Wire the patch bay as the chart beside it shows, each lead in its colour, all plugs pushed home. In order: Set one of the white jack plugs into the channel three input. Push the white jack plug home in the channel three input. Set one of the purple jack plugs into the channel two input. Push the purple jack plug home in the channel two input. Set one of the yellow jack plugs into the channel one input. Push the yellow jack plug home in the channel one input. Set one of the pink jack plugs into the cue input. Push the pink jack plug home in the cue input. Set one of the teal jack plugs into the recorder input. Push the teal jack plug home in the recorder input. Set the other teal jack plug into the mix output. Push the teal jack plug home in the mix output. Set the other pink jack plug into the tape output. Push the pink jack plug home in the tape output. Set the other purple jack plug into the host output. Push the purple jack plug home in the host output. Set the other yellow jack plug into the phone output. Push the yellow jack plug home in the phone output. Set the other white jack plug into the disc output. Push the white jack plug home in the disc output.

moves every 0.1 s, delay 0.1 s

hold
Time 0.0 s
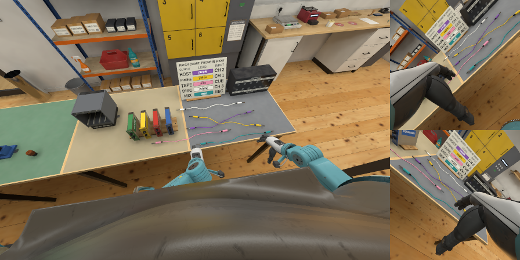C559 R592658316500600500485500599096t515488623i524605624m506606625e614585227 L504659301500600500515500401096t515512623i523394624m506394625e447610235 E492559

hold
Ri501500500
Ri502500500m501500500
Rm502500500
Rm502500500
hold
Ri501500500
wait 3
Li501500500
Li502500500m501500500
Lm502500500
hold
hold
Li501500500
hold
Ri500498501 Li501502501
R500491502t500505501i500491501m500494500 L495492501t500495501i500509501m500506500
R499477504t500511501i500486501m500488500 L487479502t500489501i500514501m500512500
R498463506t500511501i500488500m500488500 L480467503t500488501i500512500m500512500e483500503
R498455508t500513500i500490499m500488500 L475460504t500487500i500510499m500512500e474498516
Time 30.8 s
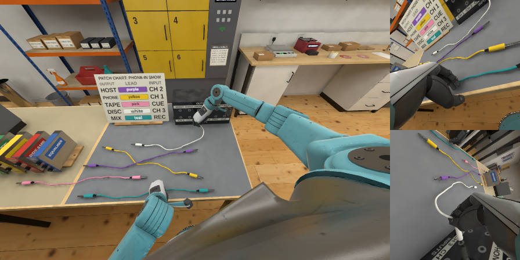C548 R508631379498594533414515452000t515547622i520553626m508551626e573573325 L470641286503600495547494412024t515472624i524433626m507434625e437612211 E472548

R499497514i499483493
R499496512
R499496512
R499496512
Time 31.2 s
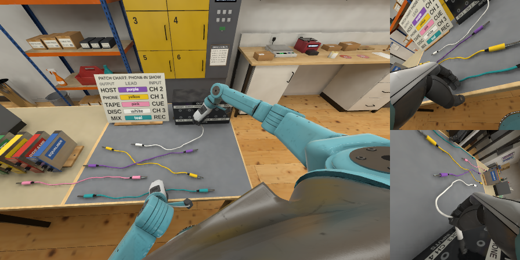C548 R508631382498594533414515452000t515548622i520555626m508552626e570572326 L470641286503600495547494412024t515472624i524433626m507434625e437612211 E472548

hold
hold
R499496505t503521489e503495501 L489492507
R499496500t503520490m497486492 L478482514
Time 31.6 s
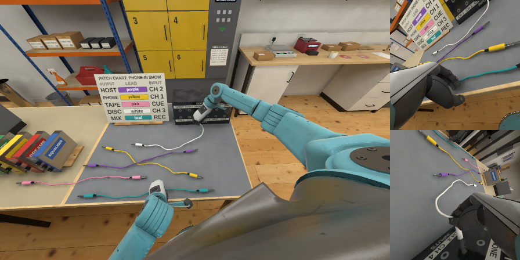C548 R508631382498594533414515452000t515548622i519555626m508552626e570572326 L469641286503600495547494412024t515472624i524433626m507434625e437612211 E472548

R499496500t502511494i501487495m498493495 L470475518
Rt501494500i503500499m500505499 L465472518
Rt500482502i503510499m499513500 L462470515
R499496502t499480502i502513500m500515500 L460470512501500501500
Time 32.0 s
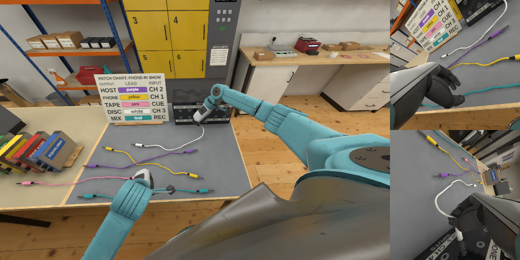C548 R508631381498594534413516453000t516545622i522555626m507554625e572572325 L456630293503600495547494412024t515472624i524433626m507434625e432610217 E472548

R500494499500500500500i502512499m499512500 L458471505
R500491494i502508499m499505500 L456473498e471491501
R501485489t500498500i501501499 L456475491
R501482484500501500500i500499500m500499500 L456476487501500500500
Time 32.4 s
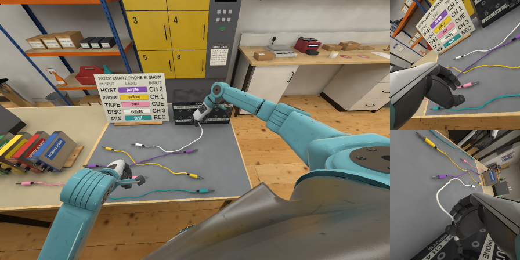C548 R508627379498594534413516453026t515527624i524568625m506567625e574571325 L438617294502600496547495412024t515472624i524433626m507434625e421607219 E472548

R500483479499507500500 L456477484
R498486476497514500500 L456477483501500501500
R495491477496521500500 L456477484
R493496480495526501500i500499500 L456478484
